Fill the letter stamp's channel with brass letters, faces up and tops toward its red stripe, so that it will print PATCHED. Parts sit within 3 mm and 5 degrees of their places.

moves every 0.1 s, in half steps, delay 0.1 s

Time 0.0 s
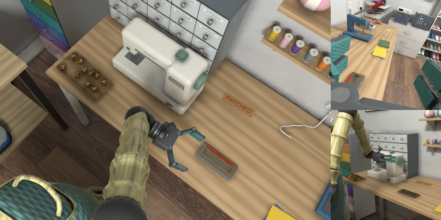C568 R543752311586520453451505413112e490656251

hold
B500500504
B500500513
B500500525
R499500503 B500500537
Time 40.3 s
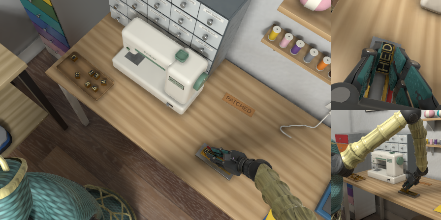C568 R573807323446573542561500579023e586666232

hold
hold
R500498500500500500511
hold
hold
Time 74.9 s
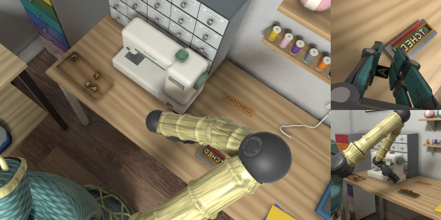C568 R553799338567574495492500400023e571665286

R604504420500550498500
R602506422498550498500
R593508429498544500500
R578506441498536500500
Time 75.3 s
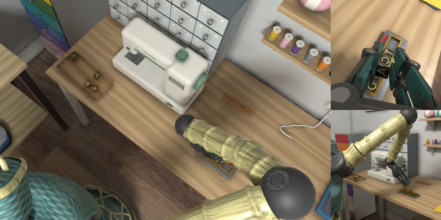C568 R576800321561574470456500410023e582668268

R549504460498524498500
R524502481500514498500
R509500495
hold
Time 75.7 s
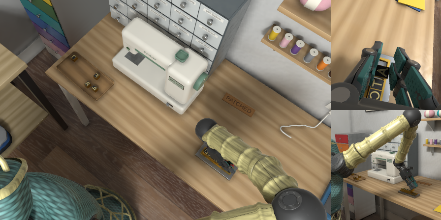C568 R588801312554574459439500420023e587671258

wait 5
R498498500
hold
hold
hold
R498502502
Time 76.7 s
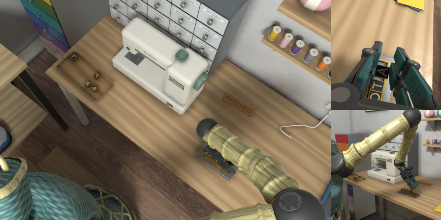C568 R588801312554573459439500421023e587671258

R496508502
R496514502
R498518502
R498520500
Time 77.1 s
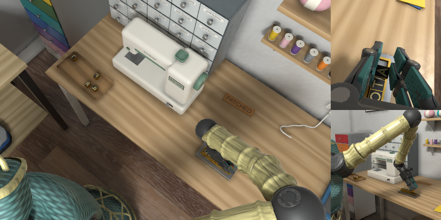C568 R588804312554573458439500421023e587672260

R498518500
R498512504
R496506503
R496504502
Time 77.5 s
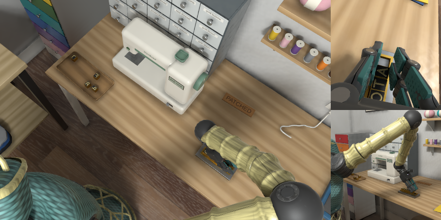C568 R588807312554573458439500421023e587674262

R498504500
R498502502500500500500
hold
hold
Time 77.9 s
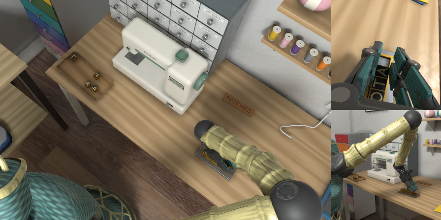C568 R587807312554573458439500421023e587674263

R500500500
hold
hold
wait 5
R500500500500500500511
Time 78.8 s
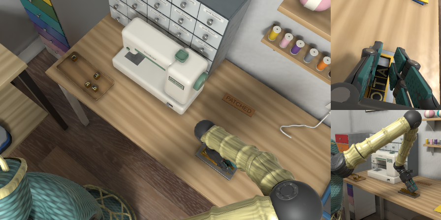C568 R588807312554573458439500421023e587674263

hold
hold
R498498500
hold
hold
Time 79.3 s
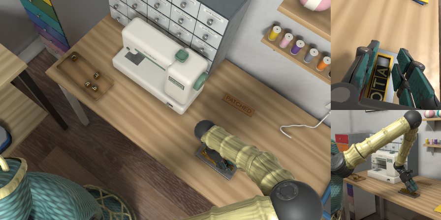C568 R588807312554573458439500421034e587674263

hold
R498494502
R498486502
R496476503
R489470507500496500495
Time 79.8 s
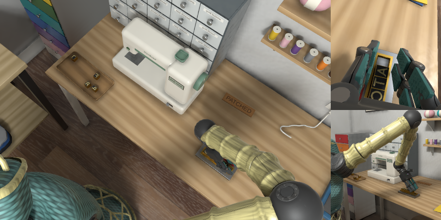C568 R587805313554573458439500421035e587674263

R465472520500490500500
R439480537500482500500
R413490556500474498500
R395496568500468498500
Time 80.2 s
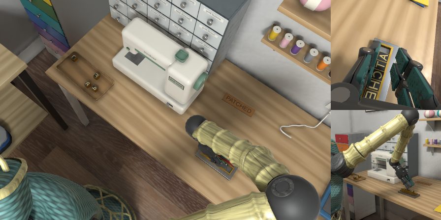C568 R578800319558573464447500415029e583669266

R387498573500466500500e450492601
R385500573500466502500e448496599
R385502573500466502500e440496598
R382500575500464502500e432496597
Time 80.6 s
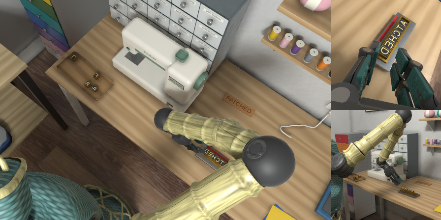C568 R553800334566573480471500404029e572666287

R382500575500464500500e429496592
R385500573500466500500e427500586
R384500575500466502500
R384500575502464502500
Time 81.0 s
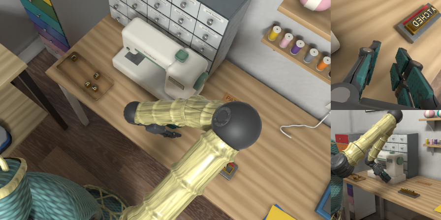C568 R527800350569573497497499400029e555666308

R384498575502464500500
R384498575500464500500
R382500577500464502500
R382500577502464502500
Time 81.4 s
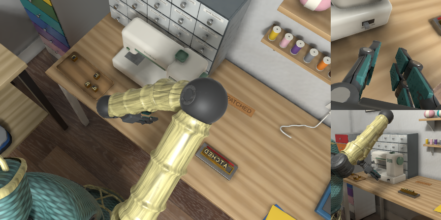C568 R501800365567573515524499403029e537666324

R382500575502464502500
R384500575502464500500
R384502577502464500500
R382504575500464502500
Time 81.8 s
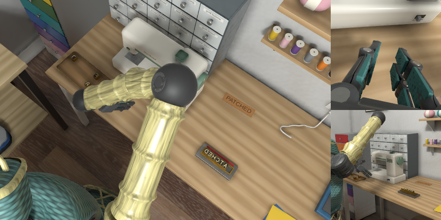C568 R475801381560573533548499412029e519669335

R382506575500464502500
R387508573502464500500
R395508566502468500500
R413508556502472502500
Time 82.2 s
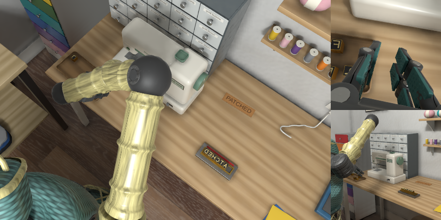C568 R450802397550573547569499428029e503674343

R443506540502482502500
R473504521502490500500
R491502509
hold
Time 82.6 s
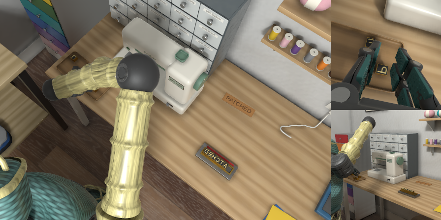C568 R439804404544573552577499436029e496677347

hold
hold
hold
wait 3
R502510496
